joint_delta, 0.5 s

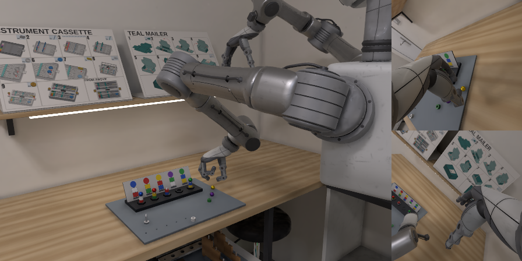R joints 102 65 -56 106 -95 97 -117, 544 -141 452, 0 0 -100, 100 0 0, 104, tips 9 -10 133, 25 112 135, 7 113 135, -11 113 131. L joints 98 21 -113 113 59 -82 152, 569 -24 46, 1 1 -100, -87 -50 -2, 12, tips 16 -31 122, 18 -71 123, 7 -47 80, -11 -43 71. Torso joints 746. Base. Camera -158 824 497, 67 -70 -23, -73 -69 -2

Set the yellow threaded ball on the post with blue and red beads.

Rt500500500 L468482484474474504506500t500500500i500500500m500499500r500500500 B500500500
